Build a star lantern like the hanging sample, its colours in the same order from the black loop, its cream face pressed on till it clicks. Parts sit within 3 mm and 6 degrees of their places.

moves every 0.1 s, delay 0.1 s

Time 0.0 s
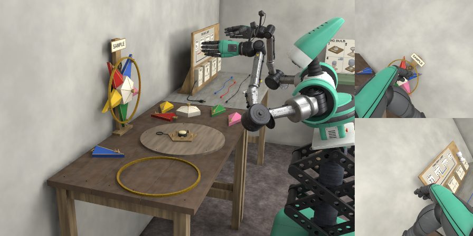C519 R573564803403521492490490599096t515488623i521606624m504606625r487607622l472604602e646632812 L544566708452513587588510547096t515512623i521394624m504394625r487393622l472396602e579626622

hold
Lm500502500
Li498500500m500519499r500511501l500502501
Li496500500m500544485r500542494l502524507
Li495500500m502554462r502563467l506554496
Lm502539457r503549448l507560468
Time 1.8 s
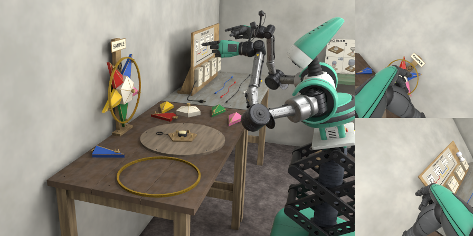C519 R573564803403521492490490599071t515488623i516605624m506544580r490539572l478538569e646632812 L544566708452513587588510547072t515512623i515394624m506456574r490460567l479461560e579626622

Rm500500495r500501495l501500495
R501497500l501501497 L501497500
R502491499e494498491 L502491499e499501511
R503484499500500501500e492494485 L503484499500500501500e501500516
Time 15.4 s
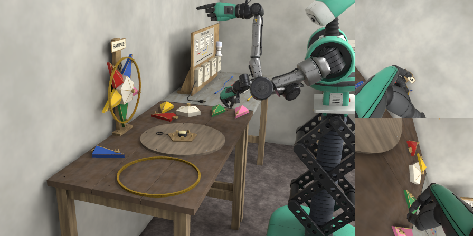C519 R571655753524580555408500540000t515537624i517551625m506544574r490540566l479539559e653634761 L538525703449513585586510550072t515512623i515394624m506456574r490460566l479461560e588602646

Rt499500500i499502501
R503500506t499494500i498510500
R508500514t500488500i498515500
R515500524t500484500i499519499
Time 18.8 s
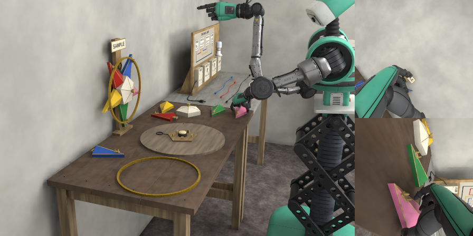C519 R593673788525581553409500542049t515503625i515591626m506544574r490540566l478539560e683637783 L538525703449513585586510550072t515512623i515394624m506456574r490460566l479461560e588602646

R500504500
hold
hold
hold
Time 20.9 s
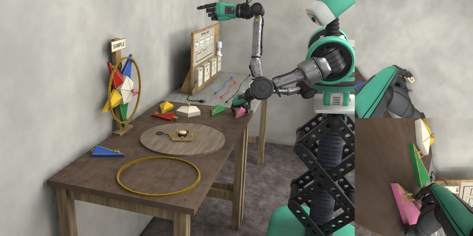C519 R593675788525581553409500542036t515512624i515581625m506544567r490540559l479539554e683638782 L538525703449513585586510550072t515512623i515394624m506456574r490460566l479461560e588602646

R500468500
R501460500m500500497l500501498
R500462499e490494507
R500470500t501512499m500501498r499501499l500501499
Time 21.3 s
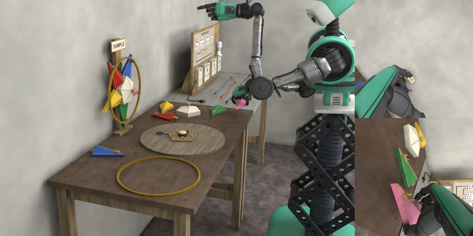C519 R593660788524581553409500541036t515512624i515581625m506544564r490541557l479540552e681637784 L538525703449513585586510550072t515512623i515394624m506456574r490460566l479461560e588602646

R500482500
R500493500
Rr500502499l500501500
hold
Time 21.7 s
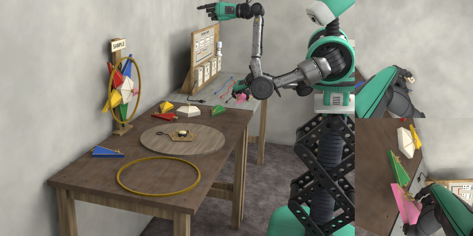C519 R593654788525581553409500541037t515512624i515581625m506545563r490542556l478541551e679635786 L538525703449513585586510550072t515512623i515394624m506456574r490460566l479461560e588602646

hold
B502500502
B508502507
B514504514
B520506520
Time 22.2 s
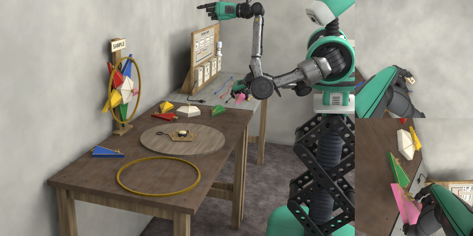C519 R590654787524581554408500540037t515512624i515581625m506545563r490543556l478542551e676635786 L537524701448513584585511551072t515512623i515394624m506456574r490460566l479461560e587602645

B526507526
B531509530
B535510534
B537511537
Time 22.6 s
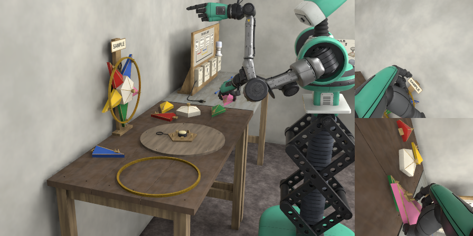C519 R570654780519581556405500533037t515512624i515581625m506545563r490543556l478542551e658635786 L524525690441513580581510558072t515512623i515394624m506456574r490460566l479461560e580602639

B538512539
B539512539
B538511537
B536510535
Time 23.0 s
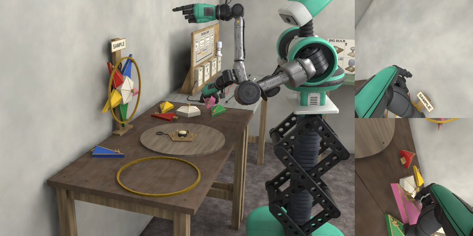C519 R543654767513581557402500522037t515512624i515581625m506545563r490543556l478542551e631635783 L507525672432513572573510567072t515512623i515394624m506456574r490460566l479461560e570602628

B532509532
B528508527
B522507522
B516505516
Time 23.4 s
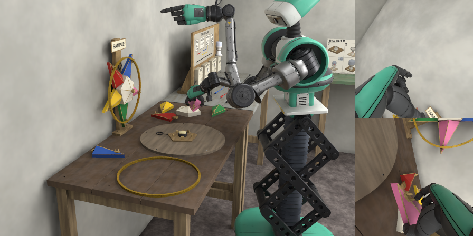C519 R522654754508581558401501512037t515512624i515581625m506545563r490543556l478542551e605635777 L495525656426513565567510574072t515512623i515394624m506456574r490460566l479461560e561602616

B509502509
hold
hold
hold
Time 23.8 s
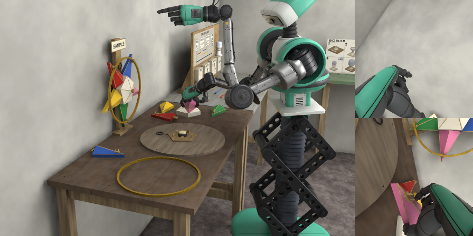C519 R519654751506581559401500510037t515512624i515581625m506545563r490543556l478542551e601635776 L494525653425513564566510575072t515512623i515394624m506456574r490460566l479461560e560602615

hold
hold
hold
hold
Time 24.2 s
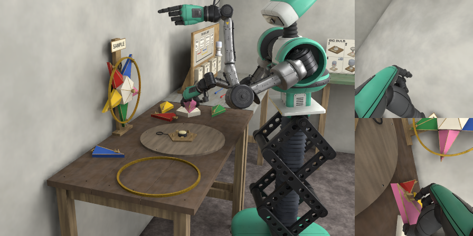C519 R519654751506581559401500510037t515512624i515581625m506545563r490543556l478542551e601635776 L494525653425513564565510575072t515512623i515394624m506456574r490460566l479461560e560602615

hold
R499499497500495500500
R496500493500490500500
R495500490500484500500
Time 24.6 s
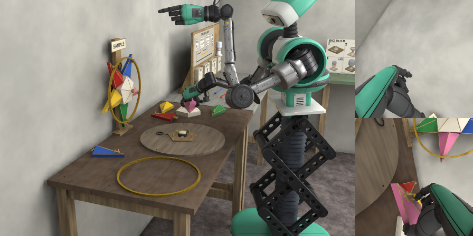C519 R518654751504581559400500506037t515512624i515581625m506545563r490543556l478542551e601635777 L494525653425513564566510575072t515512623i515394624m506456574r490460566l479461560e560602615

R494499487500479500500
R494499485500476500500
R495500485500474500500
R495500485500473500500
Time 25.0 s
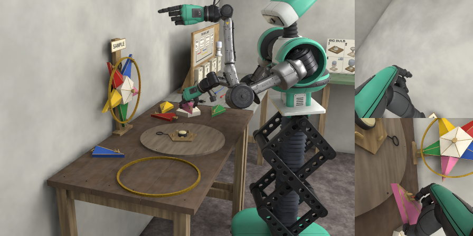C519 R515654745485581557403501474037t515512624i515581625m506545563r490543556l478542551e603633781 L494525653425513564566510575072t515512623i515394624m506456574r490460566l479461560e560602615

R496500485499473500500
R497500485499473500500
R498499486499473500500
R498499486499473500500
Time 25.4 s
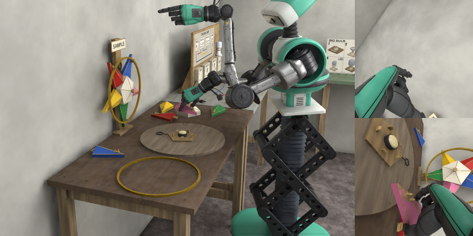C519 R512654738464581547421501439037t515512624i515581625m506545563r490543556l478542551e606628790 L494525653425513564566510575072t515512623i515394624m506456574r490460566l479461560e560602615

R499499486500473500500
R500500487500472500500
R501500487499472500500
R502500487499473500500
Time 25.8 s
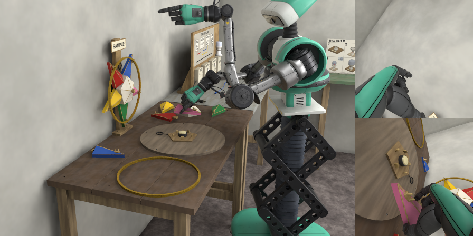C519 R511654731449581529452501412037t515512624i515581625m506545563r490543556l478542551e606621798 L494525653425513564566510575072t515512623i515394624m506456574r490460566l479461560e560602615

R503500488500473500500
R504500488500473500500
R505500488499473499500
R505500488499473499500
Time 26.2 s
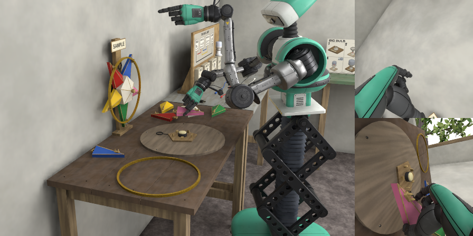C519 R513654725441580507489501401037t515512624i515581625m506545563r490543556l478542551e603612803 L494525653425513564565510575072t515512623i515394624m506456574r490460566l479461560e560602615

R506500489500473499500
R507500489500473500500
R508500488500473500500
R509501487500473499500
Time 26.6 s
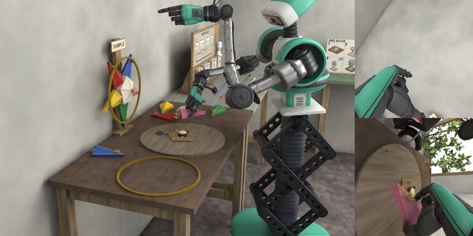C519 R516654719443581484529501404037t515512624i515581625m506545563r490543556l478542551e598609803 L494525653425513564565510575072t515512623i515394624m506456574r490460566l479461560e560602615

R510502487499473499500
R510503488499473500500
R511504489500474500500
R510506490501477500500
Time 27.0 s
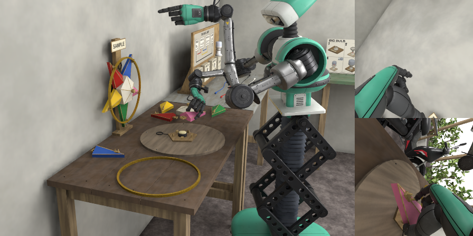C519 R520655713454580462564500423037t515512624i515581625m506545563r490543556l478542551e592612798 L494525653424513564565510575072t515512623i515394624m506456574r490460566l479461560e560602615

R509509492501482500500
R505515495500489499500
R502518498
R501513500
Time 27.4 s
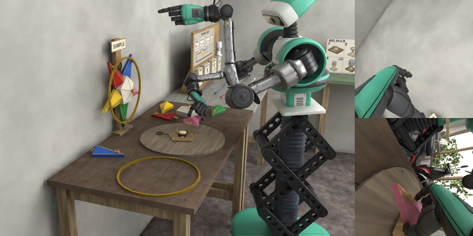C519 R524661710464581453580500440037t515512624i515581625m506545563r490543556l478542551e587615792 L494525653424513564565510575072t515512623i515394624m506456574r490460566l479461560e560602615

hold
hold
hold
R500501500
R500503501501501500500
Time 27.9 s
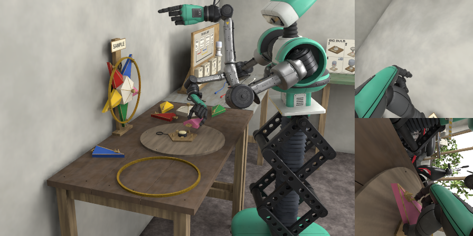C519 R524663710464581453580500439037t515512624i515581625m506545563r490543556l478542551e588616791 L494525653425513564566510575072t515512623i515394624m506456574r490460566l479461560e560602615

R500505501
R500505501500502500500
R501505501
R501504501500501500500
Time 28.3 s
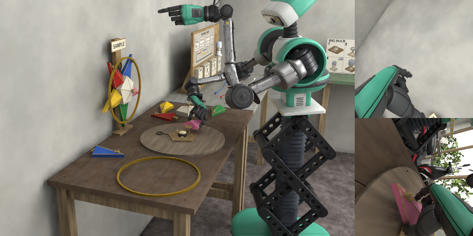C519 R524665710464581454578500438037t515512624i515581625m506545563r490543556l478542551e588616791 L494525653425513564566510575072t515512623i515394624m506456574r490460566l479461560e560602615

R500504501500501500500
R500505501
R500505500
R501505500
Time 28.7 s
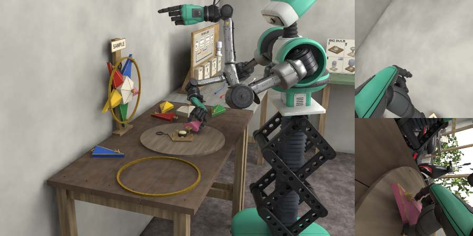C519 R524667711463581455578500437037t515512624i515581625m506545563r490543556l478542551e589617791 L494525653425513564566510575072t515512623i515394624m506456574r490460566l479461560e560602615

R501505500
R500505500
R500505500t502512499i500488499
R500506500e499499500
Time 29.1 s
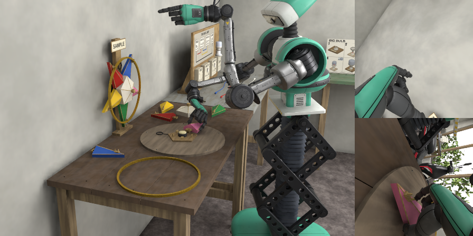C519 R524669711463581454578500437037t515512624i515581625m506545563r490543556l478542551e589618791 L494525653425513564566510575072t515512623i515394624m506456574r490460566l479461560e560602615

R500506500
R500505500
R500504500
hold
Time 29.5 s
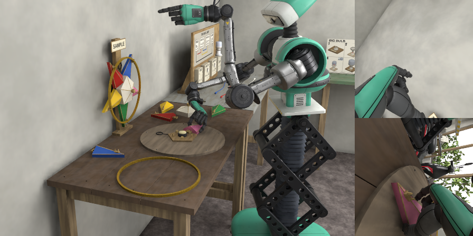C519 R524672711463581455578500437037t516512624i515581625m506545563r490543556l478542551e589618790 L494525653425513564566510575072t515512623i515394624m506456574r490460566l479461560e560602615

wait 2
R500500500t500506500i501494500
R500499500t501500500i501500500
Rt500499500i500501500
R500498500t500499500i500501500
Rt500498500i500502500
R500497500t500497500i500502500
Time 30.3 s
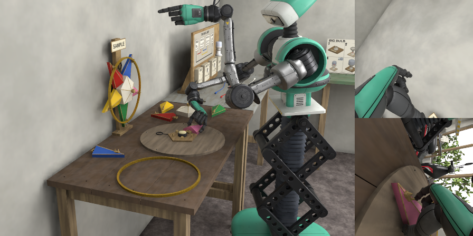C519 R524672711463581455578500437040t516510624i515584626m506545563r490543556l478542551e589618790 L494525653425513564566510575072t515512623i515394624m506456574r490460566l479461560e560602615

Rt500495500i500505500m500499504r500498504l501498502
Rt499496500i500504500m500499506l500499503
Rt499498500m500500506r500498507l501498505
Rm500500506l500500504
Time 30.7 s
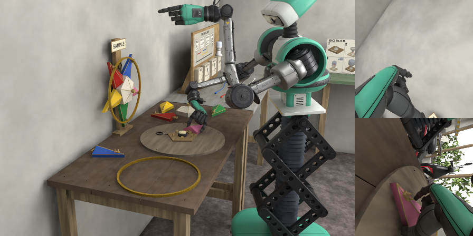C519 R524671711463581455578500437046t516505624i515588626m506544567r490541559l478541554e589618790 L494525653425513564566510575072t515512623i515394624m506456574r490460566l479461560e560602615

R501498500t499497500i500503500m500500505r500500504l500500502
R501489500t500496500i500504500m500499504r500500502l500500502
R500478501500501500500m500500502r500500502
R498468506500505500500m500500501
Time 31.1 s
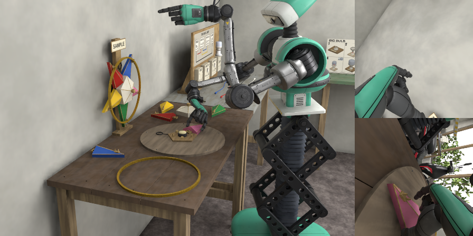C519 R524668711463581455578500437051t515502624i515592626m506543573r490541564l478540557e589617791 L494525653425513564566510575072t515512623i515394624m506456574r490460566l479461560e560602615

R495464513500511500500l501500501
R492473522500517500500
R490486528499522501500
R489495530499525501500l500499501
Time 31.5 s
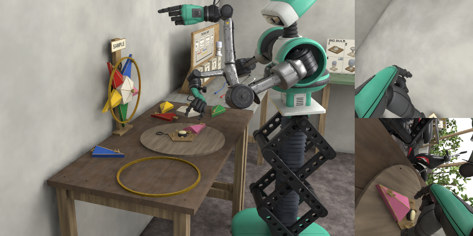C519 R520655720453581465560500420052t515501624i515592626m506544574r490541566l479540559e595611800 L494525653425513564566510575072t515512623i515394624m506456574r490460566l479461560e560602615

R489499531499526501500e522484521
R488500531499525501500
R488500531499525501500
R488500530500525501500
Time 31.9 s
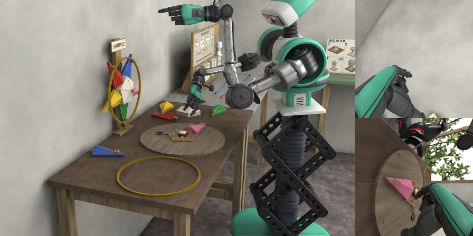C519 R516655732443580482530500405052t515501624i515592626m506544574r490541566l479539559e602606806 L494525653425513564566510575072t515512623i515394624m506456574r490460566l479461560e560602615

R488500530500525501500
R487500530500525501500
R487500530500525501500
R487499530500525501500
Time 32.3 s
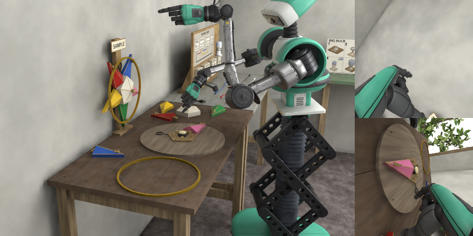C519 R510655746440580504493500400052t515501624i515592626m506544574r490541566l479539559e608600811 L494525653425513564566510575072t515512623i515394624m506456574r490460566l479461560e560602615

R487499530500525501500
R487499530500526501500
R486499531500526501500
R485499531501526501500
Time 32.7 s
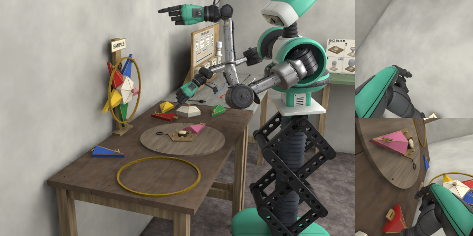C519 R505655760445579526457499410052t515501624i515592626m506544574r490541566l479539559e611599812 L494525653425513564566510575072t515512623i515394624m506456574r490460566l479461560e560602615

R485500531501526501500
R486500531501526501500
R486500532501526501500
R485500532501526500500
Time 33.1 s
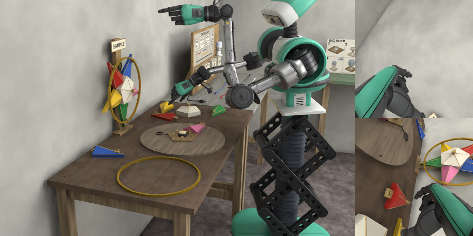C519 R498655776460578547424499435052t515501624i515592626m506544574r490541566l479539559e610607809 L494525653425513564566510575072t515512623i515394624m506456574r490460566l479461560e560602615

R485500532501526500500
R485500532501526500500
R485500533502526500500
R485500532502526500500
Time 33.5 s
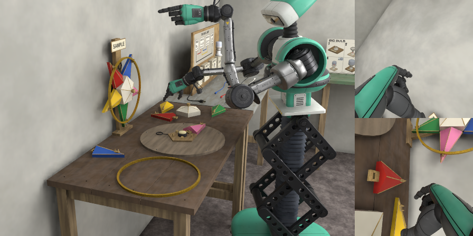C519 R493655789477578558407500464052t515501624i515592626m506544574r490541566l479539559e605613804 L494525653424513564565510575072t515512623i515394624m506456574r490460566l479461560e560602615

R485501532501526500500
R485504532501526500500
R486507531501525500500
R488514525501521499500
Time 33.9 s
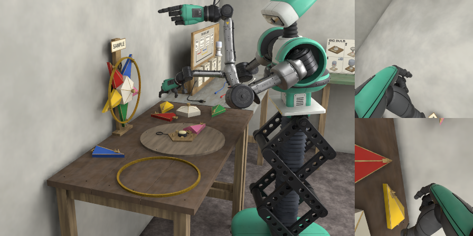C519 R487657805503577564400499506052t515501624i515592626m506544574r490541566l479539559e592618793 L494525653424513564565510575072t515512623i515394624m506456574r490460566l479461560e560602615

R491522518501515499500
R496524509501508500500
R499521502
R500513499
